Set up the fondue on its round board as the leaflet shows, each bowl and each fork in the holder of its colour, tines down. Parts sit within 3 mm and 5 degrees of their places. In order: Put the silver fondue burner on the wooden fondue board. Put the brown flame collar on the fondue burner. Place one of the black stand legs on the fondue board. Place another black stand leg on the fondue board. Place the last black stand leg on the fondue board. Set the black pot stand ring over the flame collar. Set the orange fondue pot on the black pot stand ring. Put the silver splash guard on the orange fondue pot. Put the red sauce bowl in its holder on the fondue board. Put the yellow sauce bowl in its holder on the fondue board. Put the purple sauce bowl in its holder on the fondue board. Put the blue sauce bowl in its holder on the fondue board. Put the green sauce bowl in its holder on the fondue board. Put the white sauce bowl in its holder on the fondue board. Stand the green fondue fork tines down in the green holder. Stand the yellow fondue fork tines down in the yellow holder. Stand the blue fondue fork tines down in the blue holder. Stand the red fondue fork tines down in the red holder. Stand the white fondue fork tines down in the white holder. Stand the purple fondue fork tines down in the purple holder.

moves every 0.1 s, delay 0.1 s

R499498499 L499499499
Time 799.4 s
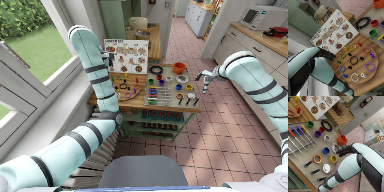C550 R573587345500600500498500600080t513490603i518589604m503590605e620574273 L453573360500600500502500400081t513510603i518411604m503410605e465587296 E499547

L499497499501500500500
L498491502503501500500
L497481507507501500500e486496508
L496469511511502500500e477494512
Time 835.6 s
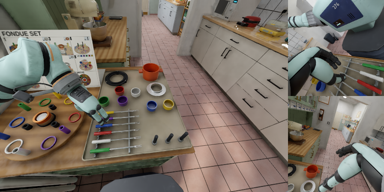C549 R546481307455584531523478595080t513490603i518589604m503590605e613502263 L470570286509599492414512550023t513479604i520443605m505444605e387556273 E494536

L548501491499518497500
L548502491499518496500
L549503490498519496500
L548505490498518497500
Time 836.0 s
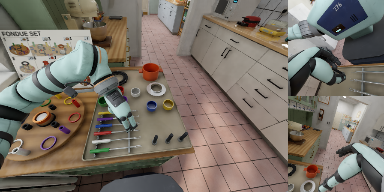C549 R546481307455584531523478595080t513490603i518589604m503590605e612502263 L491571282509599486432517572024t513479604i520443605m505443605e409558288 E494536

L547508491499517497500
L544512492499516496500
L533514493499512497500
L519514496500507498500
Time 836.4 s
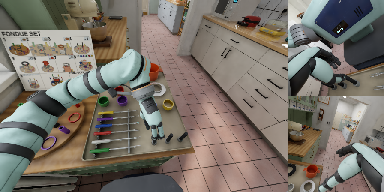C549 R546481307455584531523478595080t513490603i518589604m503590605e612502263 L509576279508598481452520585024t513479604i520443605m505443605e430561294 E494536

L508509498500503498500
L501503498
hold
hold
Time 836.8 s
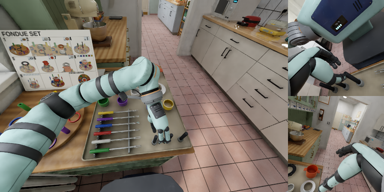C549 R546481307455584531523478595080t513490603i518589604m503590605e612502263 L512579278509598481455521587024t513479604i520443605m505443605e433563294 E494536

hold
hold
hold
L498499500
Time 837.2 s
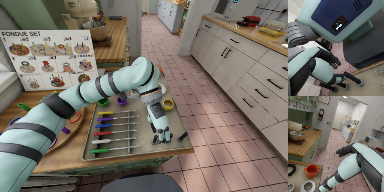C549 R546481307455584531523478595080t513490603i518589604m503590605e612502263 L512579279510598481454521586024t513479604i520443605m505443605e433563294 E494536

hold
hold
L498507499
L498515500501501500500
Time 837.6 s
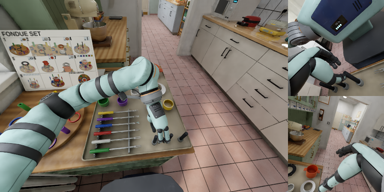C549 R546481307455584531523478595080t513490603i518589604m503590605e612502263 L511580279510598481454521586024t513479604i520443605m505443605e432565293 E494536

L498517500
L499518499t500498500i500503500m500502500
L499515499t500495500i500505500m500504500
L499510499i500505500
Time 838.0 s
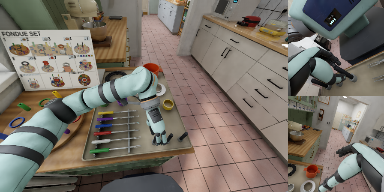C549 R546481307455584531523478595080t513490603i518589604m503590605e612502263 L511588279509598481455521587020t513477604i520445605m505444605e432570292 E494536

L499505499t500496500i500505500m500504500
Lt500496500i500505500m500504500
Lt500496500i500505500m500504500
Lt499496500i500506500m500504500
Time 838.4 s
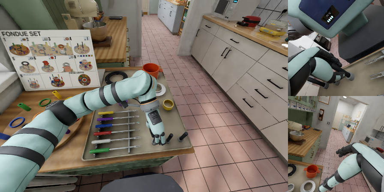C549 R546481307455584531523478595080t513490603i518589604m503590605e612502263 L511590279509598482455521587010t513472604i520451606m505449605e432571292 E494536

Lt499496500i500506500m500504500
Lt500501500i500504500m500504500
Lt500497499i500502499m500501500
Lt501492497i499503498m500502498
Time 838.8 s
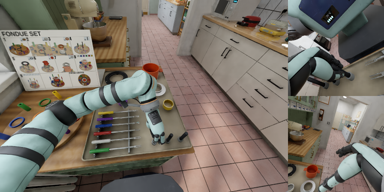C549 R546481307455584531523478595080t513490603i518589604m503590605e612502263 L511590279509598482455520587007t513472605i520455606m505452605e432571292 E494536

Lt501487496i499504498m500503498
L499497499
L499488499i499505498m500505498
L499479499e502490503
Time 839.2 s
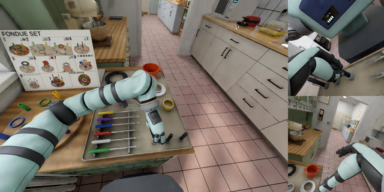C549 R546481307455584531523478595080t513490603i518589604m503590605e612502263 L511588279509598482455521587004t513469604i520455605m505451605e432569292 E494536

L494474500500498500500t501491497
L486472502500494500500
L473475507500489500500
L461480510500484499500
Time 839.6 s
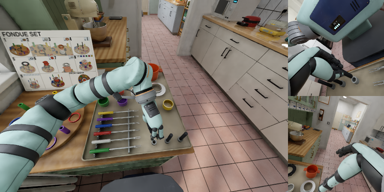C549 R546481307455584531523478595080t513490603i518589604m503590605e612502263 L504577281511598483447520582004t513469604i520455605m506451605e424564292 E494536

L456484512500481499500
L455487512499481500500
L456489511499481500500
L456491512500482500500
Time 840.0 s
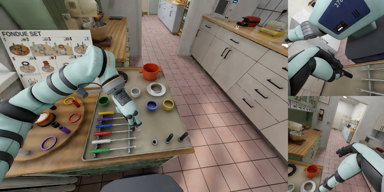C549 R546481307455584531523478595080t513490603i518589604m503590605e613502263 L486572287517598487426521563004t513469604i520455605m506451605e402562284 E494536

L456492512500482500500
L456493512500481500500
L456494512500481500500
L456495512500481500500
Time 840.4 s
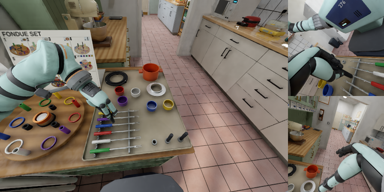C549 R546481307455584531523478595080t513490603i518589604m503590605e613502263 L466569293521598493411522539004t513469604i520455605m506451605e384559269 E494536

L456495512500481500500
L456495512500481500500e477495465
L457496512500481500500e480495466
L458497512500482500500
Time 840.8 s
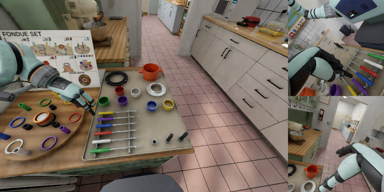C549 R546481307455584531523478595080t513490603i518589604m503590605e613502263 L447567299523597500403523511004t513469604i520455605m506451605e372556252 E494536

L457498512500482500500
L457498512500481500500
L457498512500481500500
L457499512500481500500t502490497m499506497
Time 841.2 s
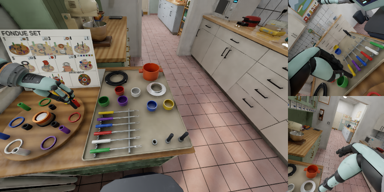C550 R546481307455584531523478595080t513490603i518589604m503590605e613502263 L428566305523597506404524483004t513469604i520455605m506451605e367551238 E494536

L457501512500481500500
L458501512500481500500
L458502512500481500500
L458505511500481500500
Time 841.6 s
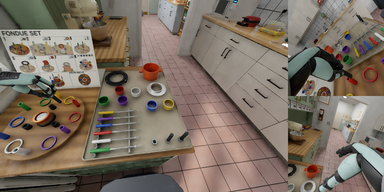C549 R546481307455584531523478595080t513490603i518589604m503590605e613502263 L408567311521597512413524456003t513469604i520455605m505452605e365547228 E494536

L459508511501482500500
L463510510501483500500
L473513507500487501500
L485513504500493501500
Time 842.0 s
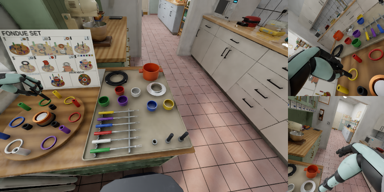C549 R546481307455584531523478595080t513490603i518589604m503590605e613502263 L393572316518597517426525437003t514469604i520455605m505452605e365548224 E494536

L494507501500497500500
L499501499
hold
hold
hold
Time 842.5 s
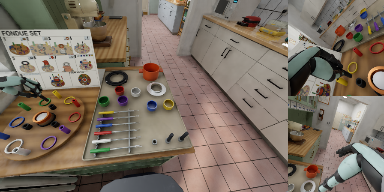C549 R546481307455584531523478595080t513490603i518589604m503590605e613502263 L391574316518597518428525435003t514469604i520455605m505452605e365549223 E494536

hold
L502498499
hold
L502498498
hold
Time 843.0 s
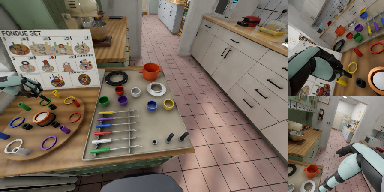C550 R546481307455584531523478595080t513490603i518589604m503590605e613502263 L391574316518597518428525435003t514469604i520455605m505452605e365549223 E494536

hold
L501502497501500503500
L501506496501500506500
L500511496500500505500e500498497
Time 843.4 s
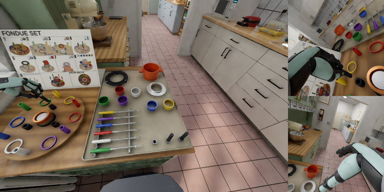C549 R546481307455584531523478595080t513490603i518589604m503590605e613502263 L391576316513597519427522435003t514469604i520455605m505452605e365548222 E494536

L500515497
L501515498500500501500
L501513499t500491497
L500511499
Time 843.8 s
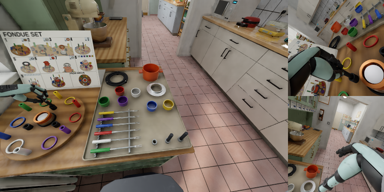C549 R546481307455584531523478595080t513490603i518589604m503590605e613502264 L391583316511598519427521435003t514469604i520455605m505452604e364551222 E494536

L500511499
L501508499
hold
hold
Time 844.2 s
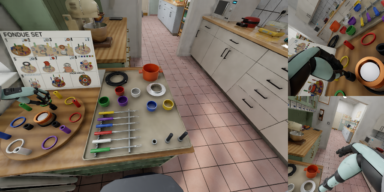C549 R546481308455584531523478595080t513490603i518589604m503590605e613503264 L391586316511598519427521435002t514469604i520457604m504452604e364553222 E494536

L500502500
hold
L500501499
L500495499
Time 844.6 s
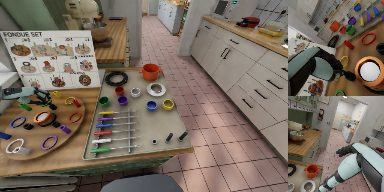C549 R546481308455584531523478595080t513490603i518589604m503590605e613503264 L391586316511598519427521435002t514469604i520457604m504452604e364553222 E494536

L500489500
L500490499
hold
L501497498t499491497i499502499
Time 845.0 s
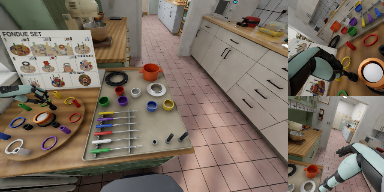C549 R546481307455584531523478595080t513490603i518589604m503590605e613502263 L391584315511598518427520435002t514469604i520457605m504451605e364551222 E494536

hold
hold
L501499499498500502500
L502499500495500503500
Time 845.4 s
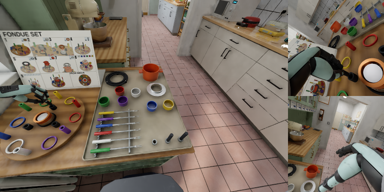C549 R546481307455584531523478595080t513490603i518589604m503590605e613502263 L391584315510598517426519435003t513468604i520456605m504451605e365551222 E494536

L502500500494500503500
L501502499495500503500
L501506499
L501510499
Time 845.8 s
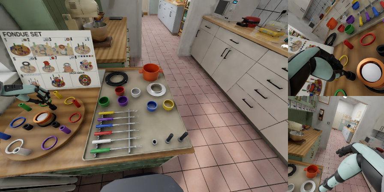C549 R546481307455584531523478595080t513490603i518589604m503590605e613502263 L391586316506599510426511434003t513468604i520456605m504451605e365549225 E494536

L501511498500500500500
L500509498
L501505499
hold
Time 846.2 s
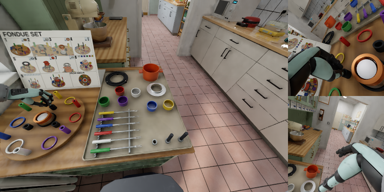C549 R546481307455584531523478595080t513490603i518589604m503590605e613502263 L391590316506599510426511434003t513468604i520456605m504451605e365552225 E494536

hold
Lt498491497i499502500
Lt498494498m500505498
Lt500498499i500501499m500502499
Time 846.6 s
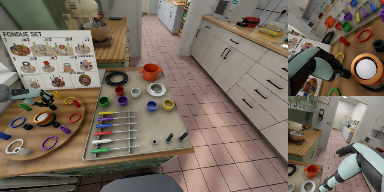C549 R546481307455584531523478595080t513490603i518589604m503590605e613502263 L391590316506599510426511434003t513468604i520456605m504451605e365552225 E494536

Lt501501500i500500499m500499500
Lt501501500i500498500m500499500
Lt500502500i500497500m500498500
Lt500502500i500497500m500498500
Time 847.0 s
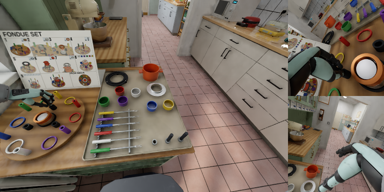C549 R546481307455584531523478595080t513490603i518589604m503590605e613502263 L391590316506599510426511434006t513470604i520455605m504449605e365552225 E494536

L500496499t500506500i501492500m500494500
L500484499t500509500i500488501m500492500
L502470498m501494500
L508462497500501500500
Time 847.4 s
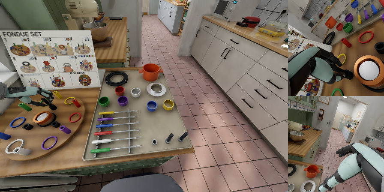C549 R546481307455584531523478595080t513490603i518589604m503590605e613502263 L391584315506599510426511434023t513478604i520444605m505442605e365548225 E494536

L517460495500503500500t500501500i500499500m501501500
L532469491499505501500
L546480487499507501500
L552487485499508501500
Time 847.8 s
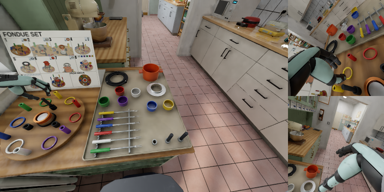C549 R546481307455584531523478595080t513490603i518589604m503590605e613502263 L405571312505600508421509439024t513479604i520443605m505443605e365541227 E494536

L553490485499509500500
L553492485499509500500
L553494485499509500500
L554496485500510500500
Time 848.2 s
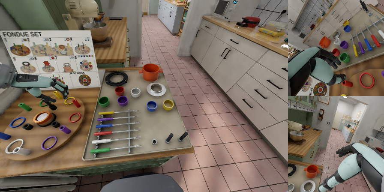C549 R546481307455584531523478595080t513490603i518589604m503590605e613502263 L428568306504600506414507450024t513479604i520443605m505443605e366542234 E494536

L555497485500510500500
L555497485499509500500
L555497486499509500500
L554498486499509500500
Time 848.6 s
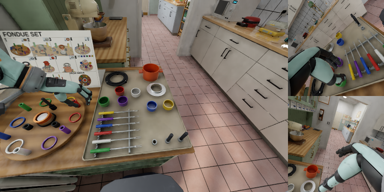C549 R546481307455584531523478595080t513490603i518589604m503590605e613502263 L452567300503600504407505463024t513479604i520443605m505443605e371546251 E494536

L555499485499509500500
L555500484500509500500
L555501484500509500500
L554502485499509500500
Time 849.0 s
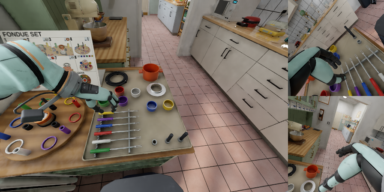C549 R546481307455584531523478595080t513490603i518589604m503590605e613502263 L475568294502600503403503475024t513479604i520443605m505443605e384547271 E494536

L554502485499509500500
L554503485499510500500
L554505485499509500500e552506533
L554506484500509500500e554508528
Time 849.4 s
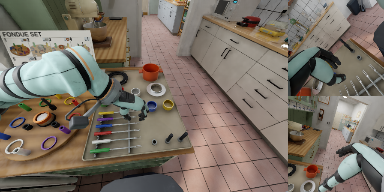C549 R546481307455584531523478595080t513490603i518589604m503590605e612502263 L499570287501600501401501489024t513479604i520443605m505443605e406547288 E494536

L553508485500509500500
L550511486500508500500
L544514486500507499500
L530515489500505499500
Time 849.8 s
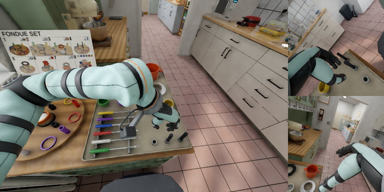C549 R546481307455584531523478595080t513490603i518589604m503590605e612502263 L520575282499600500400499501024t513479604i520443605m505443605e428549295 E494536

L516513494500503499500
L506507497
L501502498
hold
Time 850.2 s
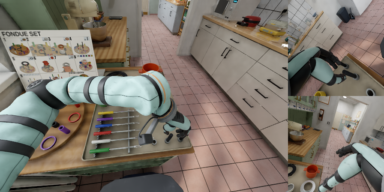C549 R546481307455584531523478595080t513490603i518589604m503590605e612502263 L525579280500600500400500504024t513479604i520443605m505443605e432552296 E494536

hold
L500498499
hold
L499503499500501500500
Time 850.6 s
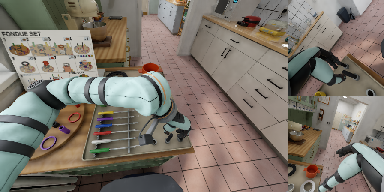C549 R546481307455584531523478595080t513490603i518589604m503590605e612502263 L525579280500600500400500504024t513479604i520443605m505443605e432552296 E494536

L499510499
L498515499
L498518499e498520497
L499517499t499496500i500505500m500505500
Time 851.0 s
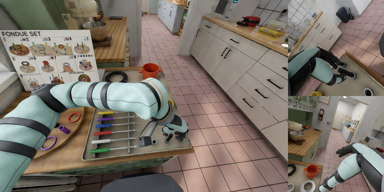C549 R546481307455584531523478595080t513490603i518589604m503590605e612502263 L525586280500600500400500505024t513479604i520443605m505443605e432558295 E494536

L499513499
L499507499t500496500i500505500m500505500
Lt500496500i500505500m500505500
Li500505500m500505500
